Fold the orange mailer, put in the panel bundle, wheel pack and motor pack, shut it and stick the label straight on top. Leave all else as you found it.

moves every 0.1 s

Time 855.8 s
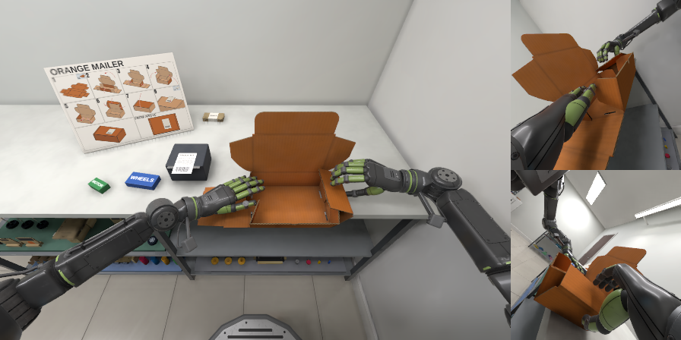C547 R560615339431569524430429502059t515510624i521583626m504584625r487585622l472586609e615601257 L488636333548585521429552453029t556396574i527357597m505347602r483355597l460377585e391605263 E500547

hold
R499480495498501493500 Lr498506507
R497463491496501485500
R487468487495500483500e521466500
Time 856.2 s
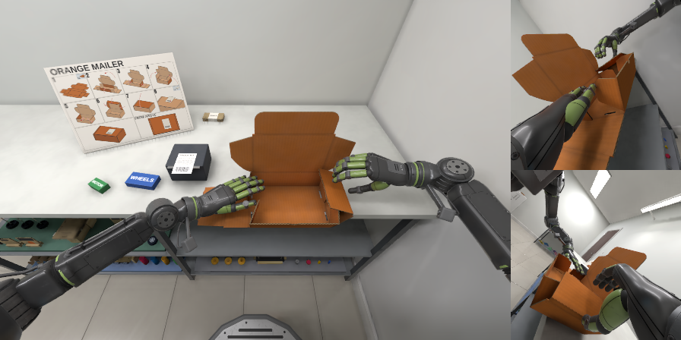C547 R560609338437574523424435504059t515510624i521583626m504584625r487585622l472586609e619594256 L488636333548585522429552453029t556396574i527357597m505347602r483354596l460377585e391605263 E500547

R475483485494499483500 Lr498506507
R467491485494499483500
R463495485494499484500 Lr498506506
R462497482495499485500
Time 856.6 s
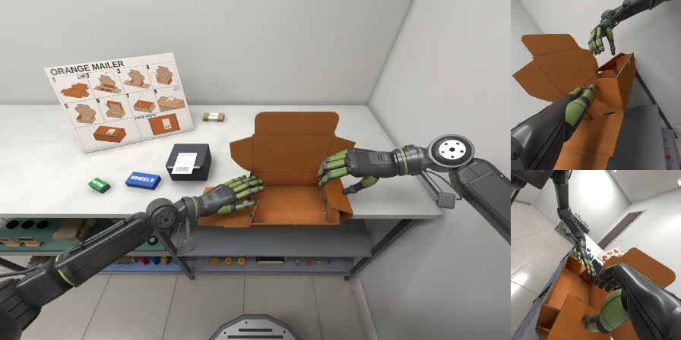C547 R548603331462591514409460509059t515510624i521583626m504584625r487585622l472586609e623586261 L488636333548585522429553453029t556396574i527357597m505347602r482354596l460377585e391605263 E500547

R462498479495499485500
R463500474495499487500 Lr499507507
R462503470495499489500
R462504465496499490500 Lr499507507
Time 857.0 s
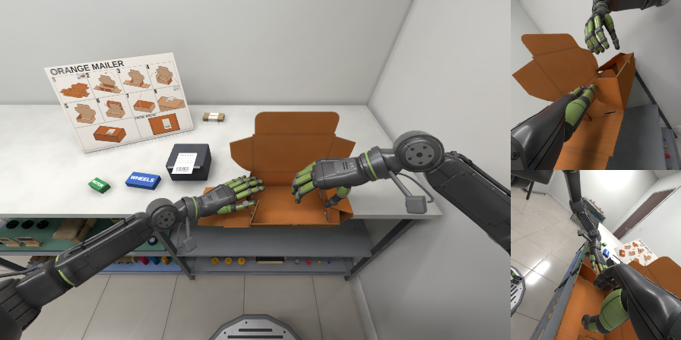C547 R533604319481598507402481509059t515510624i521583626m504584625r487585622l472586609e619585270 L488636333548585522429552453029t556396574i527357597m505347602r482356597l460377585e391605263 E500547

R462505463496500491500 L499504499497500501500r499507508
R462505463496500491500 L500503498495500499500r499507508
R463507464497499491500 L500502497492500498500r499507507
R470515471500500493500 L500501497491500498500r499507507
